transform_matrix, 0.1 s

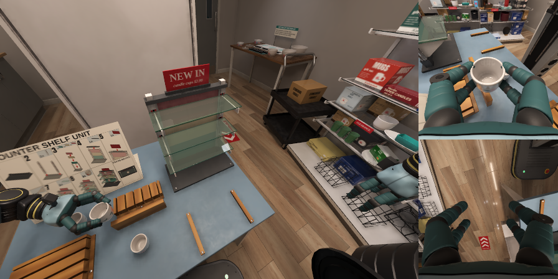R 201 -500 984, 0 0 -100, 0 100 0, 68, tips 19 -42 131, 19 42 131, -19 42 131, -19 -42 131. L 359 291 896, -16 -91 -39, -98 17 0, 43, tips 19 29 130, 19 -30 131, -19 -28 131, -19 26 131. Base. Head -12 44. Camera 131 -17 1379, 70 -15 -70, -21 -98 0
right matrix: -1.000 0.003 -0.002 0.201 0.003 1.000 0.001 -0.500 0.002 0.001 -1.000 0.984; gripper: 0.068; thumb: 0.019 -0.042 0.131; index: 0.019 0.042 0.131; middle: -0.019 0.042 0.131; ring: -0.019 -0.042 0.131
left matrix: -0.064 -0.985 -0.162 0.359 -0.385 0.174 -0.906 0.291 0.921 0.004 -0.390 0.896; gripper: 0.043; thumb: 0.019 0.029 0.130; index: 0.019 -0.030 0.131; middle: -0.019 -0.028 0.131; ring: -0.019 0.026 0.131
base: 0.000 0.000 0.000
head: -0.210 0.769

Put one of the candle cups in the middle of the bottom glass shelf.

right matrix: -1.000 0.003 -0.002 0.201 0.003 1.000 0.001 -0.501 0.002 0.001 -1.000 0.984; index: 0.019 0.043 0.131; middle: -0.019 0.043 0.131; ring: -0.019 -0.043 0.131
left matrix: -0.064 -0.985 -0.162 0.359 -0.386 0.174 -0.906 0.290 0.920 0.004 -0.391 0.896; gripper: 0.028; thumb: 0.019 0.018 0.128; index: 0.019 -0.010 0.126; middle: -0.019 -0.007 0.125; ring: -0.019 0.007 0.125
base: -0.009 -0.059 0.001
